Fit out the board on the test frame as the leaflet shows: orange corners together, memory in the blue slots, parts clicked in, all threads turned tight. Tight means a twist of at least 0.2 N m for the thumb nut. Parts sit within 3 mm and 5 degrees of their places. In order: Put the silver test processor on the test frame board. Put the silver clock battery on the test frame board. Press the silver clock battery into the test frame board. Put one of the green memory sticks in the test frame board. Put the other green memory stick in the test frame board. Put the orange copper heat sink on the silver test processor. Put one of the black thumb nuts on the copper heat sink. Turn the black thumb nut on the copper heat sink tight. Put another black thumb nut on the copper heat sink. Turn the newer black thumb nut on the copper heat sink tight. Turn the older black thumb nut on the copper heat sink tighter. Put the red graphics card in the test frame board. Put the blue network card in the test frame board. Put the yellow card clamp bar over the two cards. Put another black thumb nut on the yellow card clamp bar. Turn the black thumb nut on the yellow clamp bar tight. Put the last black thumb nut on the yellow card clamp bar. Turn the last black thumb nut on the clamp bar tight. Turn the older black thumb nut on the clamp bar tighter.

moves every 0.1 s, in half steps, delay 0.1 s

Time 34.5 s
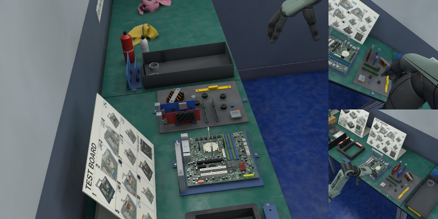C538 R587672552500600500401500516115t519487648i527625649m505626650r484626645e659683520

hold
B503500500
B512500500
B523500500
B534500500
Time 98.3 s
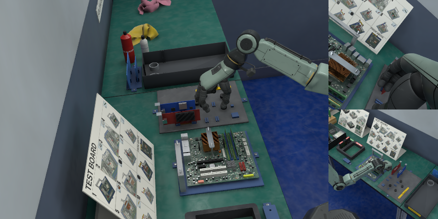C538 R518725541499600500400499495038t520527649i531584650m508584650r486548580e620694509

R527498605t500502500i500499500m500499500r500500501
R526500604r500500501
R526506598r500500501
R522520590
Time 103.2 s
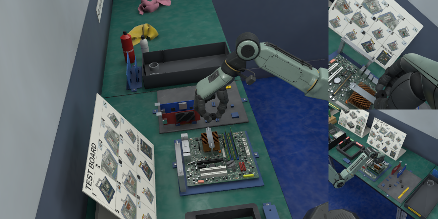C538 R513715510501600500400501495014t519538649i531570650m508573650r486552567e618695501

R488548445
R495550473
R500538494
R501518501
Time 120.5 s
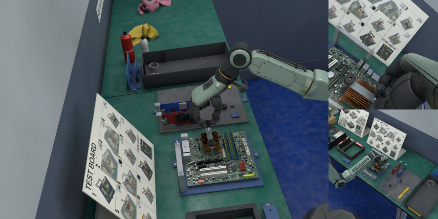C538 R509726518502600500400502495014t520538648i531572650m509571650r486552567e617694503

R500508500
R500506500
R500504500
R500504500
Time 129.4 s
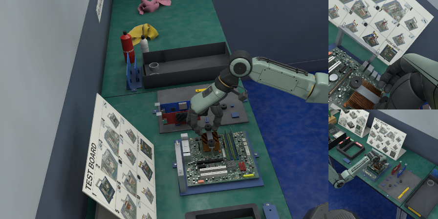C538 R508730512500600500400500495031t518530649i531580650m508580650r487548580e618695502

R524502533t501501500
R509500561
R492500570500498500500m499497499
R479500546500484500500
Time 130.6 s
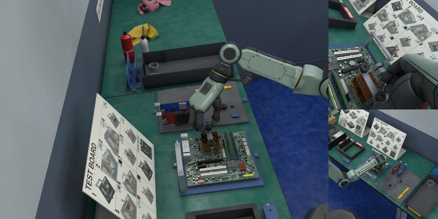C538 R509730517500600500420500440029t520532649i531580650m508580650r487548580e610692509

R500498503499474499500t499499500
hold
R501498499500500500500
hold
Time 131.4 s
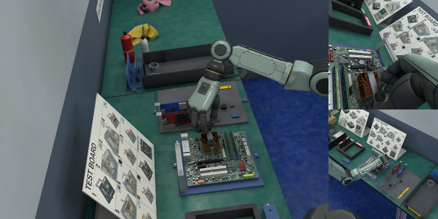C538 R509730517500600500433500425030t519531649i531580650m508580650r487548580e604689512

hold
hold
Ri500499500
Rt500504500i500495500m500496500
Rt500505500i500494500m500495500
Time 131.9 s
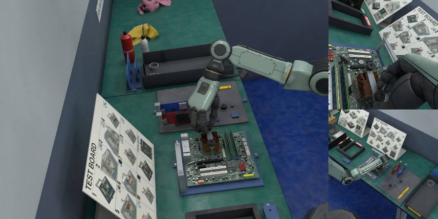C538 R509730518500600500433500426029t519532649i531580650m508580650r487548580e604688512

Ri500494500m500495500
Rt500504500i500494500m500495500
Rt500499500i500494500m500495500
Ri500499500m500495500
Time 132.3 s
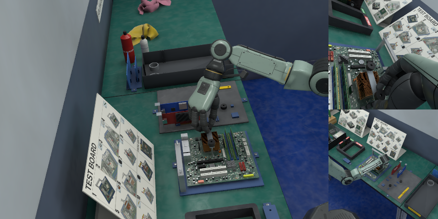C538 R509730518500600500433500426019t519535649i531573651m508574650r487548580e604688512

Ri500500499m500495500
Rt501508498i499494498m500497498
Rt502519495i498488497m500494496r500500497
Rt502524493i498486496m499491495r500500496
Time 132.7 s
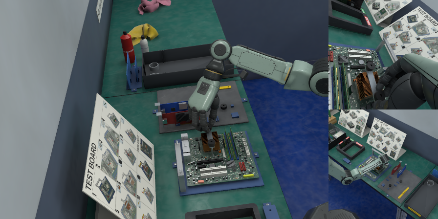C538 R509730517500600500433500426017t519535648i531572650m508571650r487548580e604688512

R501500501500520500500
R500500500500554500500r500500496
R501500499500572500500t503524492i497485494m500492496
R500500500501572501500t505527490i496485494m500490495r500500497
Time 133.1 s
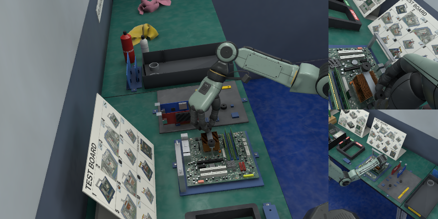C538 R509730518500600500416500446013t517537648i532570650m507569649r487548574e608691510

R500500500501570501500t507529489i496484494m500488495r500501497
R500498500500568500500t508530489i496484494r500501497
R499498501500564500500r500501497
R497500500503562500500t509529489m499487494r500501497
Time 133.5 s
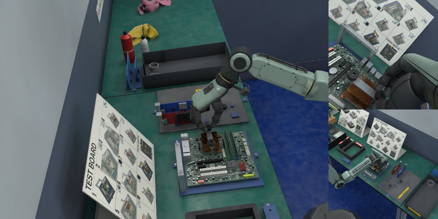C538 R509730518500600499400500495012t516538648i531570650m508569649r487549571e618695503

R499500499503564500500
R500500500500564500500
R499500501500562500500m500488494r500502499
R497500500501564499500
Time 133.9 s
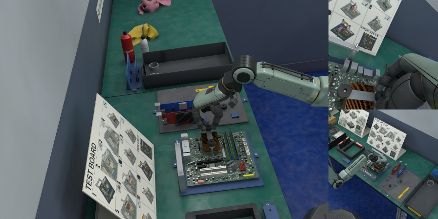C538 R509730518500600499409500542012t516538648i531569650m507569649r486550568e621695499

R499500499501568499500t510530488
R499498499501570499500
R499498501501556499500
R499498501501540499500t513530489i496484493
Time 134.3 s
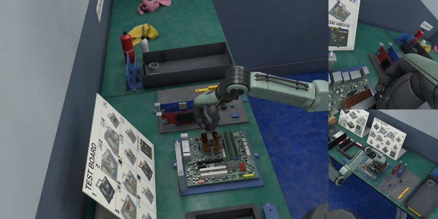C538 R509730517500600500441500580012t514538648i531569650m508570649r486552568e615694496

R499498501500530500500
R499498501499526499500
R500498500499526499500
R500498500500528497500t515530489m499487494
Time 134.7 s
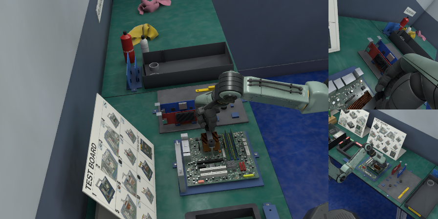C538 R509730518499600500460500592012t514538648i531568650m508570649r486552568e610692495

R500498500500528497500
R500498500500540500500
R500500500500564500500
R500498500499568499500t516531488
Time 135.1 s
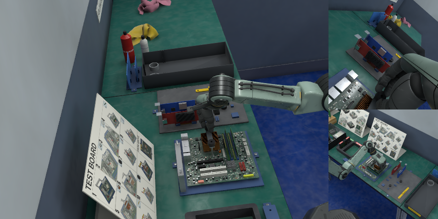C538 R509730518499600500487500599012t515538648i531568650m508570649r486552568e604690494

R500498500499540499500
hold
Rt517531488m499484493
R501498501500502500500
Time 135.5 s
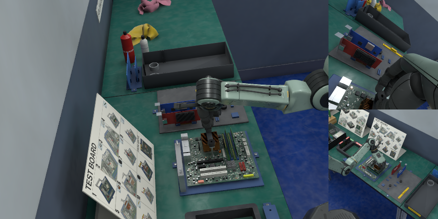C538 R509730518500600500511500599012t515538648i531568649m508571650r486552568e595685493

R500500500500500500500
hold
hold
Rt518531488
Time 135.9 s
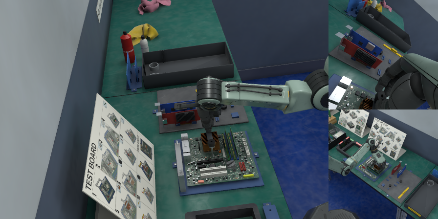C538 R509730518500600500510500599012t516538648i531568649m508571649r486552568e595685493

hold
Rt510518495i498491497m500491496
Rt500502500i500499500m500499500
Rt499500500i500501500m500501500
Rt499500500
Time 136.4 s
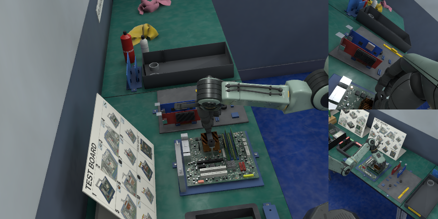C538 R509730518500600500510500599014t516537648i532568650m508572650r486552568e595685493

Rt501500500i499501500
Rt501499500i499501500m500501500
Rt501496500i500505500m500504500
Rt503493500i500512500m500508500r500498505
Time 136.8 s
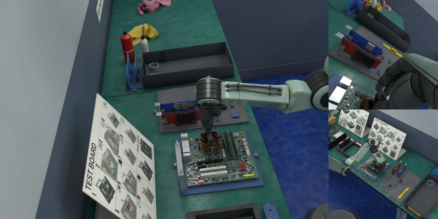C538 R509730518500600500511500599018t515535648i531571650m508574650r486552568e595685493

Rt504495500i500512499r500499506
Rt503499500i499507500m500504500r500499506
Ri499501500r500499506
R500498500t501502500r500498505
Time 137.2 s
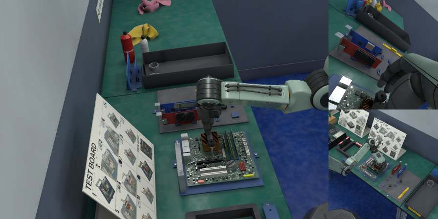C538 R509730517500600500511500599032t519530648i531582650m508581650r487550574e595685493

Ri500498500r500498505
hold
hold
hold
R501478499500494500500
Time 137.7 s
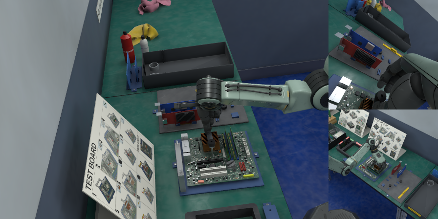C538 R509730517500600500511500599029t519532648i531580650m508581650r487548579e595685493

R501458496500486500500
R501452490500470500500
R501458484500454500500
R501470482500444500500
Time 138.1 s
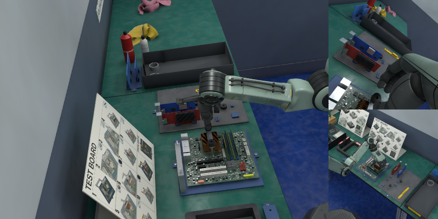C538 R509723516500600500499500600029t519532648i531580650m508581650r487548580e597687492

R502484480500440500500
R502492480500440500500
R501496482500440500500
R501500482499440501500
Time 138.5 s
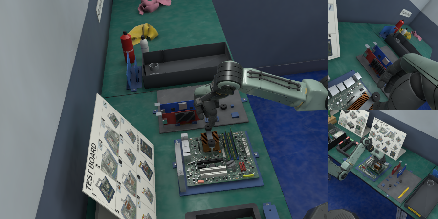C538 R509718512500600500456500590029t519532648i531580650m508581650r487548580e607691493

R501502482499440501500
R504506481499440501500
R502508480499442501500
R501508482499442501500
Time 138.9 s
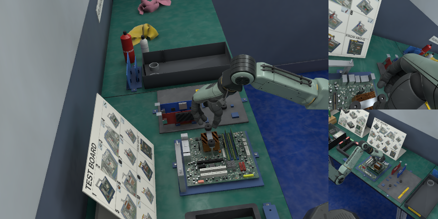C538 R509718508501600500420500560029t519532648i531580650m508581650r487548580e615694495

R501508482499440501500
R501510482499440501500
R501514482500440500500
R501516482499440499500
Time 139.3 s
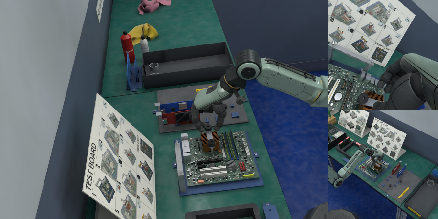C538 R510720504500600501402500518029t519532648i531580650m508581650r487548580e620695498

R501516482497442500500
R502520483497444500500
R501526484499450499500
R500530489499462499500
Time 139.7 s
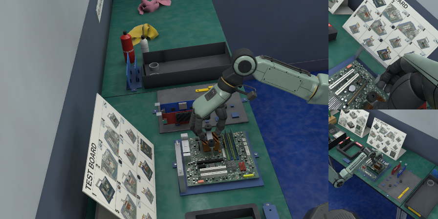C538 R510724499500600501404500473029t519532648i531580650m508581650r487548580e618695500

R501530493497474500500
R501520496499486501500
R501508499500496500500
hold
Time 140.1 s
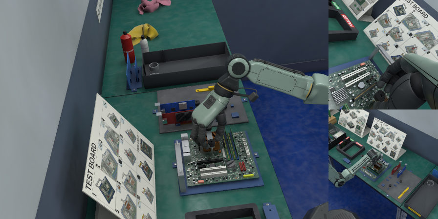C538 R510730497500600500412500453029t519532648i531580650m508581650r487548580e617694501

hold
Rt500501500i500499500m500498500
Rt500504500i500496500m500495500
hold
Rt500504500i500496500m500495500
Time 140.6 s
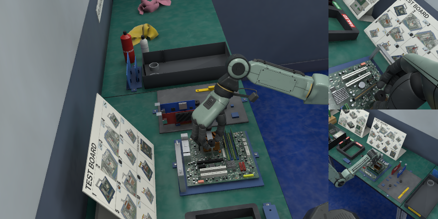C538 R510730497500600500412500453025t519534648i531578650m508578650r487548580e616694501

Rt500504500i500496500m500495500
Rt500499500i500496500m500495500
Rt500498500i500496500m500495500
Rt500501500i499500500m500499500
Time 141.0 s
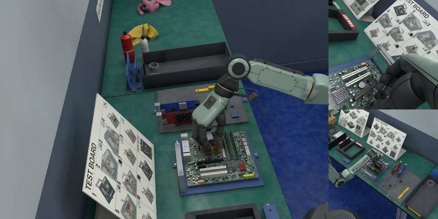C538 R510730497500600500412500453019t519535649i531573650m508573650r487548580e616694501

Rt501513497i499495498m500495497r500500499
Rt502525493i498490497m500490495r500500496
R500500500500506500500t503532488i498485494m499485492
R500500500500528500500i498486495r500500496
R500498500500552500500i498485495m499485493r500500497
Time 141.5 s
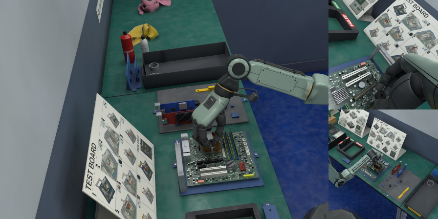C538 R510730497500600500411500455015t519538648i530572650m508572650r487548576e617694501

R500498500500564500500r500500497
R499498501501566501500t506530489m500484493r500501497
R499498501501564501500r500501497
R499498501500562500500t509524492i497491496m499486494r500501497
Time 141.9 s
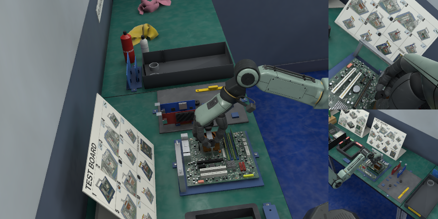C538 R510730497500600500400500498012t515539648i531569649m508572649r487548573e623696498

R499498501500564500500t509520494i497493497m499488495r500501497
R499498501501566499500r500501497
R499498501501566499500t509522493i498491497r500501498
R499500501501568499500t509521493i498492497r500502499
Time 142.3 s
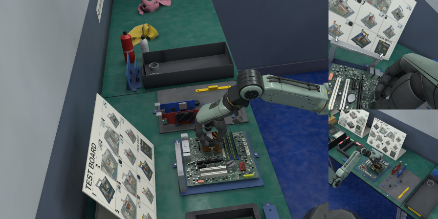C538 R510730497500600499411500545013t516538648i531570649m508572650r487550569e622696494

R500500500500572500500t510525491i498490496m499487494
R500498500500576500500t510528490i497489496m499485493
R499500501501580499500t511530488i497488495m499484492
R500500503500586497500
